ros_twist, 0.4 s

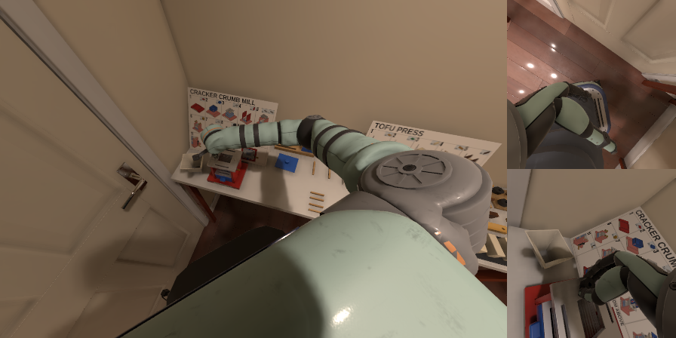R 520 -98 993, -1 1 -100, 100 -9 -1, 17, tips 13 23 104, 18 52 105, 4 54 105. L 160 205 618, 53 -68 -51, 27 -43 86, 81, tips 13 10 103, 18 -89 104, 3 -90 105. Base. Head -29 57. Camera 54 -34 1561, 47 -26 -84, -48 -88 0

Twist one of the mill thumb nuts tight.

right_twist: {linear: {x: 0.005, y: 0.001, z: 0.000}, angular: {x: 0.01, y: -0.01, z: -2.04}}
right_gripper: {position: 0.003}
right_thumb: {thumb_x: 0.000, thumb_y: 0.000, thumb_z: 0.000}
right_index: {index_x: 0.000, index_y: 0.000, index_z: 0.000}
right_middle: {middle_x: 0.000, middle_y: 0.000, middle_z: 0.000}
left_twist: {linear: {x: 0.000, y: 0.001, z: -0.001}, angular: {x: 0.00, y: 0.00, z: 0.00}}
left_gripper: {position: 0.081}
left_thumb: {thumb_x: 0.000, thumb_y: 0.000, thumb_z: 0.000}
left_index: {index_x: 0.000, index_y: 0.000, index_z: 0.000}
left_middle: {middle_x: 0.000, middle_y: 0.000, middle_z: 0.000}
cmd_vel: {linear: {x: 0.000, y: 0.000}, angular: {z: 0.000}}
head: {pan: 0.00, tilt: 0.00}
